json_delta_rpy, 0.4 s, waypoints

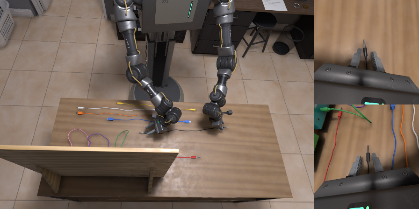R 593 -197 44, 6 -68 -73, -100 -9 0, 31. L 628 265 44, 21 53 -82, 93 -36 0, 31. Base. Camera 1029 -302 1261, -44 14 -89, 17 98 7

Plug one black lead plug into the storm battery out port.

{"right": {"position": {"x": -1.2, "y": -6.4, "z": -29.5}}, "left": {"position": {"x": 1.1, "y": 6.2, "z": -29.1}}}
